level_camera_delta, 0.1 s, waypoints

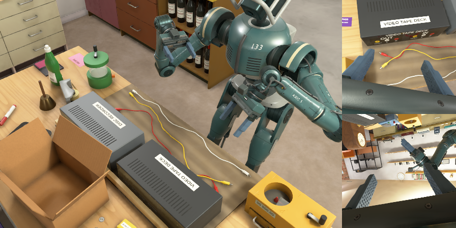R 28 786 1185, 38 22 -90, 91 9 40, 86. L 185 859 874, -58 77 -28, -37 6 93, 87. Base. Camera 1133, -1 68 74, 100 2 0

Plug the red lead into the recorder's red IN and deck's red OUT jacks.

R487505505506499508473 L490500503503491501473 B500501500
